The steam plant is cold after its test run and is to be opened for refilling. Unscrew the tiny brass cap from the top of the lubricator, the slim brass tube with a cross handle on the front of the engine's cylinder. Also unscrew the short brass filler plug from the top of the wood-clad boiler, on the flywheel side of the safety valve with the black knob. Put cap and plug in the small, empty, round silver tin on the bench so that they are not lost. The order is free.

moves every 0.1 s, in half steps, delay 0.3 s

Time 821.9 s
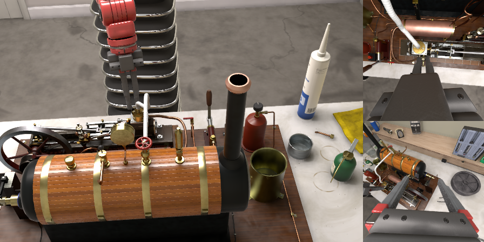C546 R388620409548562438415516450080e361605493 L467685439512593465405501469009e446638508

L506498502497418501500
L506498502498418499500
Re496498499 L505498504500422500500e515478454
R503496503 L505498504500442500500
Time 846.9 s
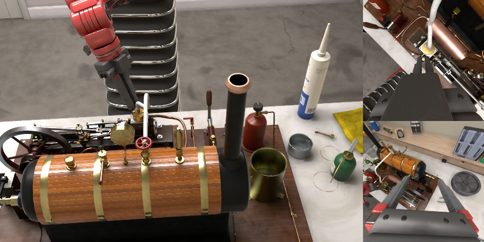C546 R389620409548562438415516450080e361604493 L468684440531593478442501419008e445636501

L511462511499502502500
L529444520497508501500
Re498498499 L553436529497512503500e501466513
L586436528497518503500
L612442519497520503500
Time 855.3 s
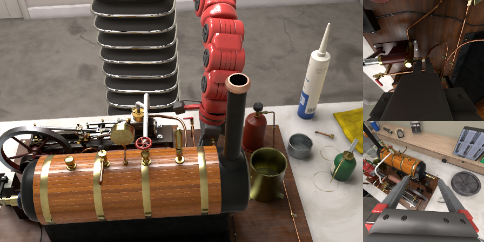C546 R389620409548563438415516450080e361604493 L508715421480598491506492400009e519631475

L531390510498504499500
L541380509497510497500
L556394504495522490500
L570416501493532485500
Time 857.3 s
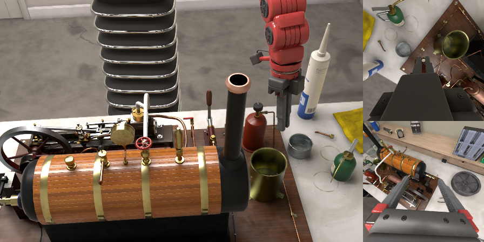C546 R389620409548563438415516450080e361604493 L563691425509597478429491430009e545610488

L541564528499524487500
L523556517
L511536506500508496500
hold
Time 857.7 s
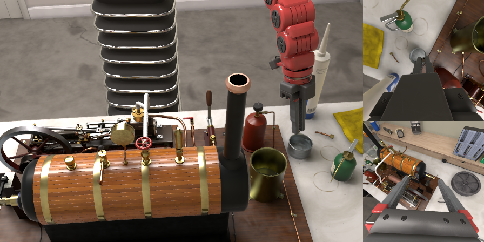C546 R389620409548563438415516450080e361604493 L574702432514596474415498447009e550615493

hold
hold
hold
hold
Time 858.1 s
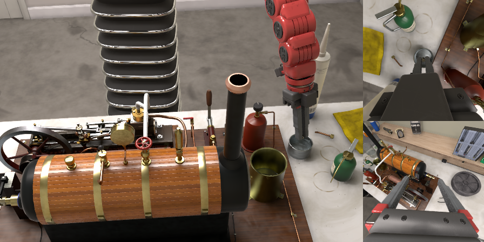C546 R389620409548563438415516450080e361604493 L576708433515595473413500451009e551618493

hold
L498496499
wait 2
L497496501
hold
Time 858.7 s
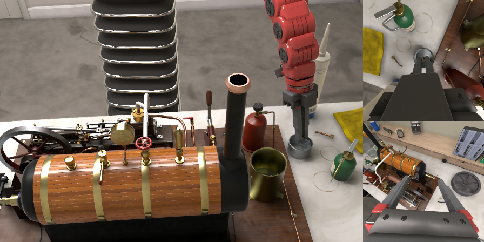C546 R389620409548563438415516450080e361604493 L576708433515595473413500451009e551618493

hold
L500510500
L501526496
L502540494
L502544494
L503538497
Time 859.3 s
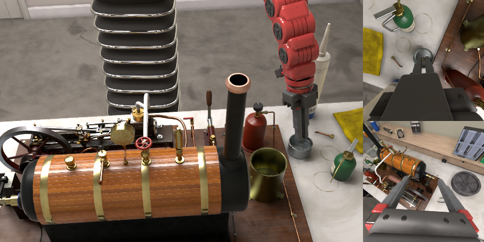C546 R389620409548563438415516450080e361604493 L576710432515595473413500451009e550620492

L504532501
L502524501
L504518501498500499504
hold
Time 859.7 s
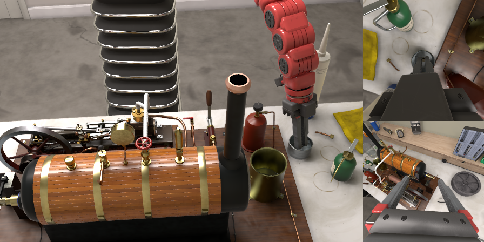C546 R389620409548563438415516450080e361604493 L576717431514595473413500451009e550627491

L501506503
hold
hold
hold
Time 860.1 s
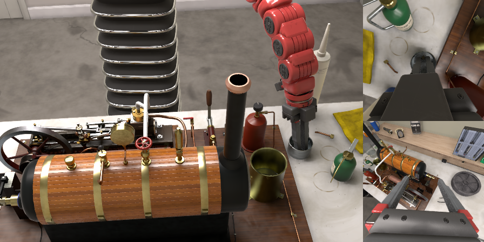C546 R389620409548563438415516450080e361604493 L577719431515595473413500451013e549630491

L497498503
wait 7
L499496504
hold
hold
hold
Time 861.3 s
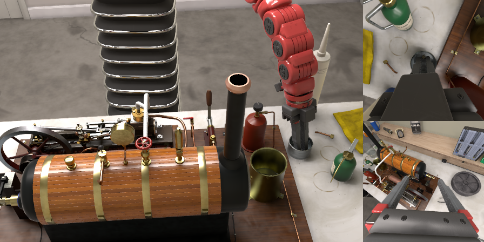C546 R389620409548563438415516450080e361604493 L577719431515595473413500451013e549631491

L499484504
L498466506
L495442509
L493420508
L478402500499504502500
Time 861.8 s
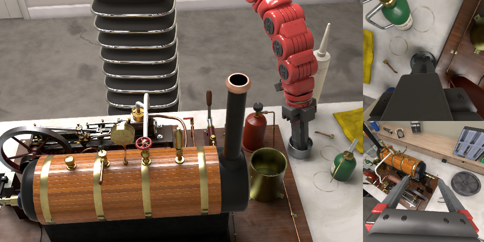C546 R389620409548563438415516450080e361604493 L577719431515595473413500451013e550629491

Re497498497 L461392485498508506520e492438510
L439386468497512507500
L421388459496518509500
L406392456496522509500
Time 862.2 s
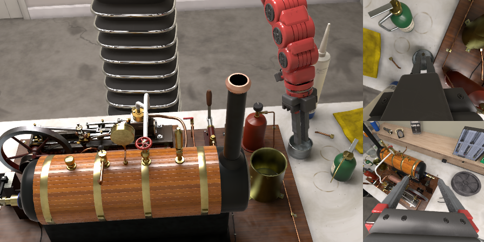C546 R389620409548563438415516450080e361604493 L575707432515595472412500452013e550616493

L397396456496524509500
L386402463496526509500
L382404466495528509500
L374410471495530509500
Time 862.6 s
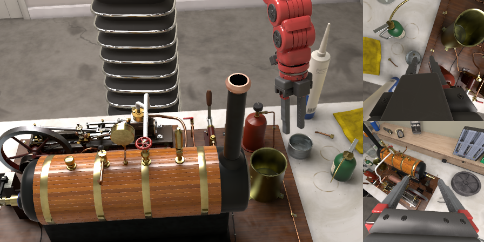C546 R389620409548563438415516450080e361604493 L564691426508595470409495460033e546610493

L371414472495530509500e450492485
L376422476496530509500e439514481
L380430478496528509500e432530470
L383436481496528509500e423536466
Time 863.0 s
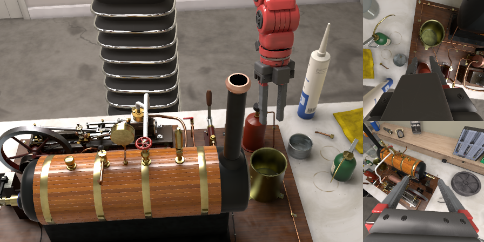C546 R389620409548563438415516450080e361604493 L546677420500595467404491473033e539606492

L380436482495528509500e414532461
L373438484494530511500e424516464
L365438483492532510500e431500467
L362440481490532509500e442486472
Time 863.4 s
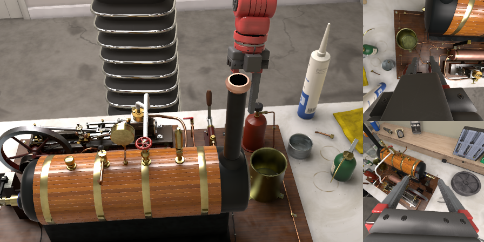C546 R389620409548563438415516450080e361604493 L527666416491594466402486489033e528610488

L358442478488534510500e444486472
L357444476486532510500e433494472
L357448471481532510500e425508471
L356456467477532510500e420520474
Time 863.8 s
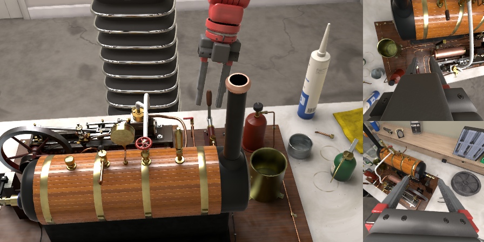C546 R389620409548563438415516450080e361604493 L507657413480591464402481506033e518609484

L355466460471532508500e413530475
L360472451465530508500e415536481
L366482442461526507500e414544484
L378490438457522505500e422548492
